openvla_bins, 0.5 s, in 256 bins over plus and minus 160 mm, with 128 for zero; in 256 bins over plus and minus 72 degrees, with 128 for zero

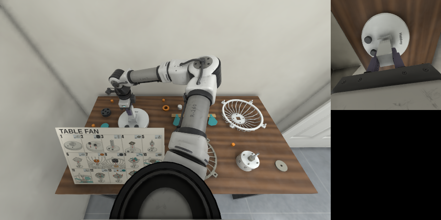R -198 3 740, 1 61 79, -1 -79 61, 33. Base. Head 0 52. Camera 700, 0 -62 -78

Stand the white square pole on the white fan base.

128 133 134 128 128 128 0 128 128 128 128 128
